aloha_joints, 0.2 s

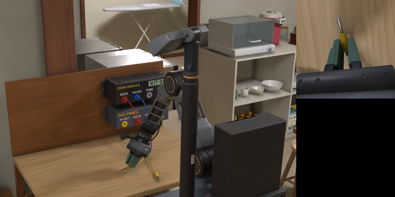R joints -1 29 116 46 48 -132, 458 108 44, -5 54 -84, 99 11 2, 12. Torso joints 438. Base. Camera -1197 964 987, 82 -47 -33, -49 -87 0
[-0.017, 0.513, 2.018, 0.809, 0.842, -2.297, 0.13, 0.438, 0.000, 0.000, 0.000]

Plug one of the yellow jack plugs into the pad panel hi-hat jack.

[-0.010, 0.438, 2.009, 0.837, 0.708, -2.067, 0.02, 0.438, 0.000, 0.000, 0.000]
